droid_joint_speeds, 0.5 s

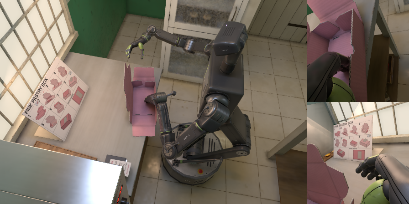R joints 37 40 -15 76 105 -69 -1, 552 -225 977, -16 84 -51, 94 28 17, 70, tips 15 4 124, 21 90 126, 4 89 125, -12 90 121, -27 91 109. L joints 31 26 -52 121 37 -85 13, 361 28 815, -8 10 -99, -62 78 13, 96, tips 16 12 123, 21 -104 125, 4 -106 126, -13 -107 122, -28 -104 103. Torso joints 401. Base. Camera 252 847 2075, 8 -56 -83, -98 -21 4

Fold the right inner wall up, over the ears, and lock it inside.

[-0.14, 0.00, 0.16, 0.06, 0.02, -0.03, -0.77, 0.28, 0.000, 0.000, 0.000, 0.000, 0.000, 0.000, 0.000, 0.000, 0.000, 0.000, 0.000, 0.000, 0.000, 0.000, 0.000, 0.00, 0.00, 0.00, 0.00, 0.00, 0.00, 0.00, 0.00, -0.003, -0.004, -0.002, 0.000, 0.000, 0.000, 0.000, 0.000, 0.000, 0.000, 0.000, 0.000, 0.000, 0.000, 0.000, 0.000, 0.000, 0.000, 0.000]
